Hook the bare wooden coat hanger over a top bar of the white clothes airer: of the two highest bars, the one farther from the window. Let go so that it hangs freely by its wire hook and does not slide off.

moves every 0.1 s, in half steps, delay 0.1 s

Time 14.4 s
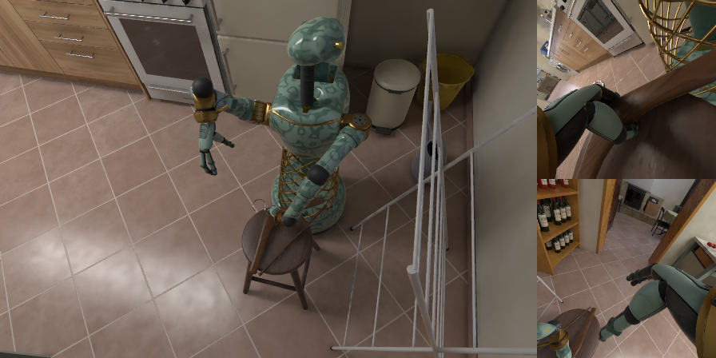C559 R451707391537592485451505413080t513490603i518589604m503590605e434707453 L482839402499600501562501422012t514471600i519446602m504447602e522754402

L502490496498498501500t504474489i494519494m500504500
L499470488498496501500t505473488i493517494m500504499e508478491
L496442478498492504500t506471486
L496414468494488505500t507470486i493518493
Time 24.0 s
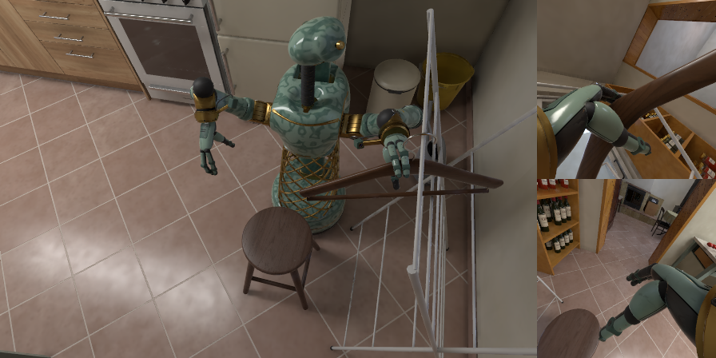C559 R451707391537592485451505413080t513490603i518589604m503590605e434707453 L552659340500523403515596522072t512503605i518419605m504419605e587706418

L489494528e502504499
L486494542e506508498
L483496557e508506501
L478498571e510504503
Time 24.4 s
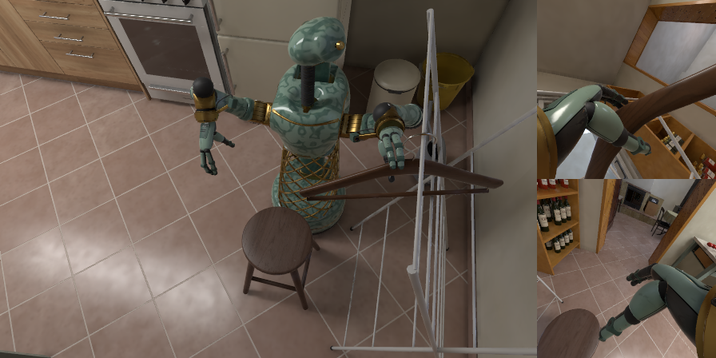C559 R451707391537592485451505413080t513490603i518589604m503590605e434707453 L550658345500522403515596522072t512503605i518419605m504419605e588706419

L471500576e504502502
L463500572e493496498
L453502564e480490497
L444506556e472486496
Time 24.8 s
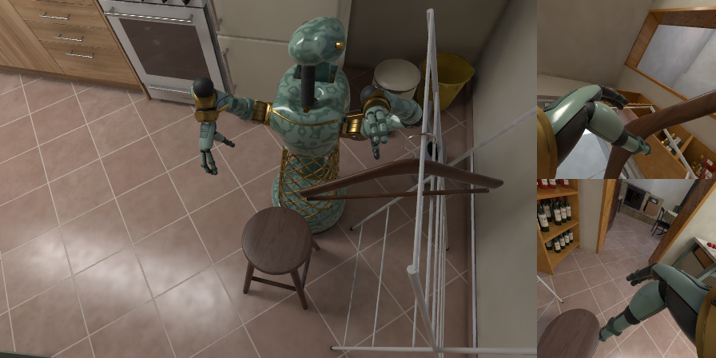C559 R451707391537592485451505413080t513490603i518589604m503590605e434707453 L544657360500522402515596522072t512503605i518419605m504419605e589706419

L446506542e470486493
L457504529e472486496
L467502519
L477502512
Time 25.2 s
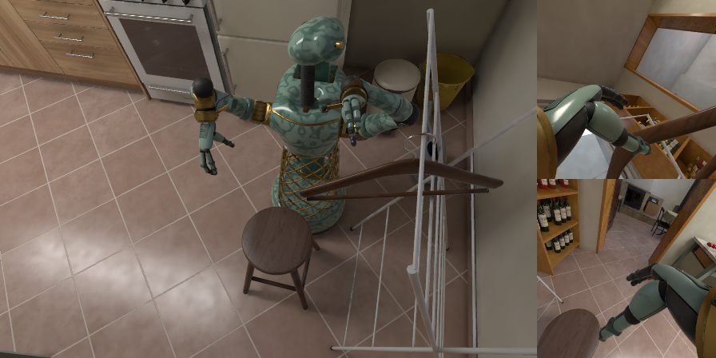C559 R451707391537592485451505413080t513490603i518589604m503590605e434707453 L532659370500522403515596522072t512503605i518419605m504419605e581703419

L490502507
L498500504
hold
hold
hold
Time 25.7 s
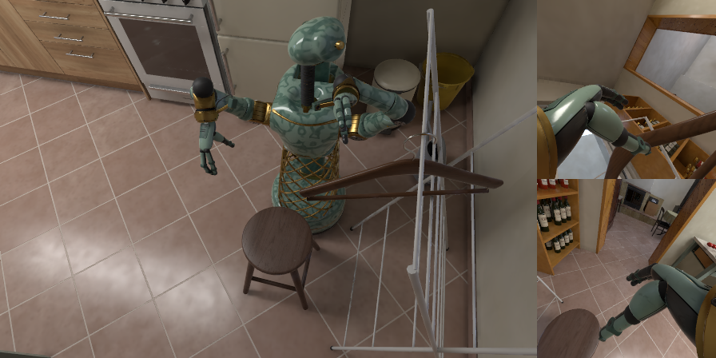C559 R451707391537592485451505413080t513490603i518589604m503590605e434707453 L529659371500522403515596522072t512503605i518419605m504419605e580702419

hold
hold
L503500500
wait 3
L502500503
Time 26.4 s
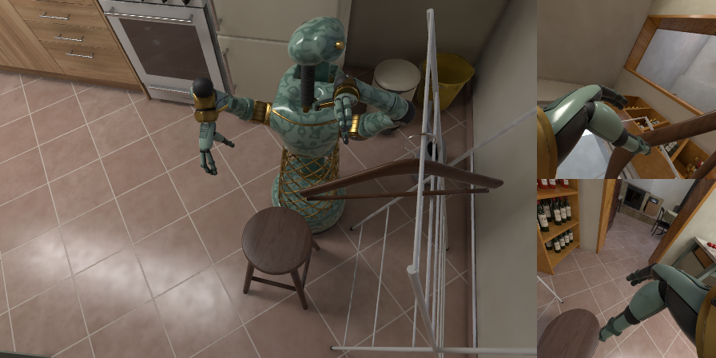C559 R451707391537592485451505413080t513490603i518589604m503590605e434707453 L530659371500522403515596522072t512503605i518419605m504419605e580702419

hold
hold
hold
hold
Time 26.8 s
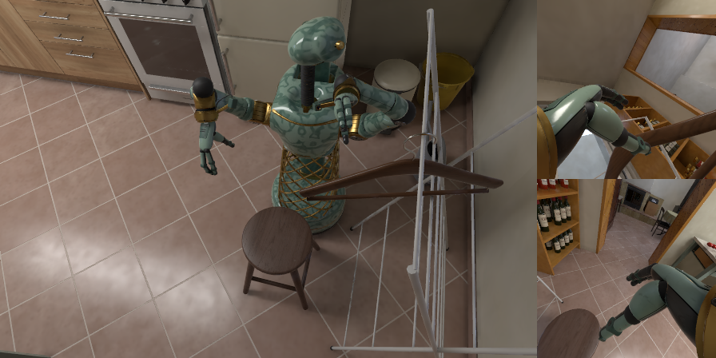C559 R451707391537592485451505413080t513490603i518589604m503590605e434707453 L530659371500522403515596522072t512503605i518419605m504419605e581702419

hold
hold
hold
hold
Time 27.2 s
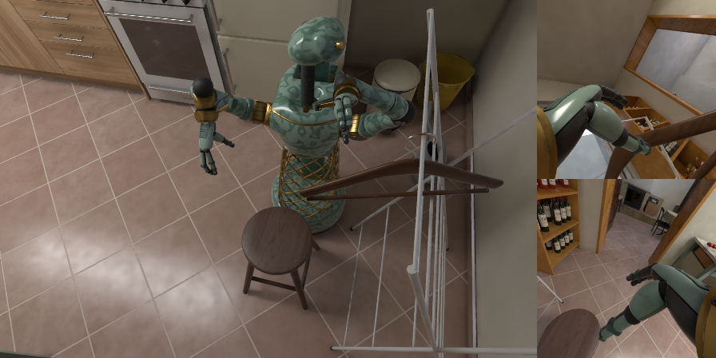C559 R451707391537592485451505413080t513490603i518589604m503590605e434707453 L530659371500522403515596522072t512503605i518419605m504419605e581702419

done
